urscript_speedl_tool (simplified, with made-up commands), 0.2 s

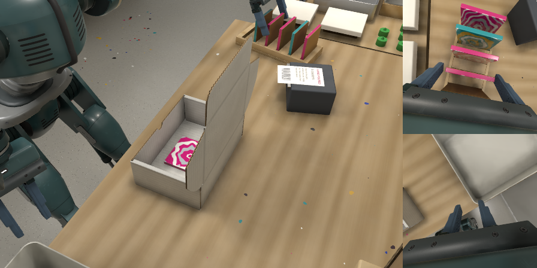R -271 517 321, 21 95 -21, -70 0 -71, 36. L 218 577 1035, 38 88 -27, -59 1 -81, 109. Base. Camera 660, 0 71 70, 100 0 0

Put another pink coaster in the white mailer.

right: speedl(in_tool([0.000, 0.000, 0.000, 0.00, 0.00, 0.00]), a=5)
right: rq_move(171)
left: speedl(in_tool([0.000, 0.000, 0.000, 0.00, 0.00, 0.00]), a=5)
left: rq_move(95)
set_base([0.000, 0.000, 0.00])
